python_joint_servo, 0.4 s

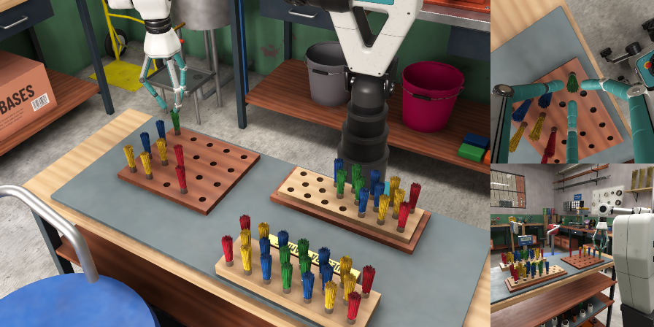R joints 136 77 -122 107 -80 95 92, 445 -379 967, 0 0 -100, -44 90 0, 29, tips 0 -21 200, 18 10 199, -18 11 199. Torso joints 279. Base. Camera 1303 336 1659, -66 -40 -63, -47 88 -6
arm.servo_j([2.371, 1.341, -2.132, 1.865, -1.393, 1.652, 1.608])
arm.gripper.move(0.029)
arm.move_thumb(0.000, -0.021, 0.200)
arm.move_index(0.018, 0.010, 0.199)
arm.move_middle(-0.018, 0.011, 0.199)
torso.move(0.279)
base.move(0.000, 0.000, 0.000)

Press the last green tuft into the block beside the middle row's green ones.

arm.servo_j([2.332, 1.354, -2.143, 1.880, -1.421, 1.609, 1.610])
arm.gripper.move(0.024)
arm.move_thumb(0.000, -0.017, 0.200)
arm.move_index(0.015, 0.009, 0.199)
arm.move_middle(-0.015, 0.009, 0.199)
